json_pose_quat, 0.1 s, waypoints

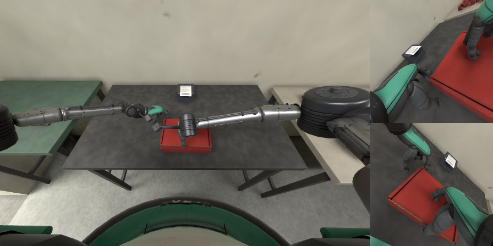R 399 13 98, -11 0 -99, 99 4 -11, 78, tips 15 -1 124, 23 95 126, 6 90 126, -10 40 66, -21 39 60. L 521 131 64, -2 -20 -98, -80 59 -10, 56, tips 15 -11 124, 24 -82 125, 6 -83 125, -10 -40 66, -22 -39 59. Base. Head 1 50. Camera 90 1 605, 62 1 -79, 1 -100 0
{"right": {"position": [0.399, 0.013, 0.098], "rotation": [0.041, -0.693, -0.719, 0.037], "gripper": 0.078, "thumb": [0.015, -0.001, 0.124], "index": [0.023, 0.095, 0.126], "middle": [0.006, 0.090, 0.126], "ring": [-0.010, 0.040, 0.066], "little": [-0.021, 0.039, 0.060]}, "left": {"position": [0.521, 0.131, 0.064], "rotation": [0.053, 0.446, -0.889, 0.085], "gripper": 0.056, "thumb": [0.015, -0.011, 0.124], "index": [0.024, -0.082, 0.125], "middle": [0.006, -0.083, 0.125], "ring": [-0.010, -0.040, 0.066], "little": [-0.022, -0.039, 0.059]}, "base": [0.000, 0.000, 0.000], "head": [0.010, 0.873]}

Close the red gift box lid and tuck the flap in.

{"right": {"position": [0.400, 0.011, 0.133], "rotation": [0.044, -0.692, -0.719, 0.041], "gripper": 0.080, "thumb": [0.015, 0.000, 0.124], "index": [0.024, 0.094, 0.126], "middle": [0.006, 0.093, 0.126], "little": [-0.021, 0.039, 0.059]}, "left": {"position": [0.542, 0.146, 0.098], "rotation": [0.053, 0.447, -0.889, 0.086], "gripper": 0.030, "thumb": [0.015, -0.025, 0.124], "index": [0.024, -0.070, 0.125], "middle": [0.006, -0.070, 0.125], "little": [-0.021, -0.039, 0.059]}, "head": [0.012, 0.873]}
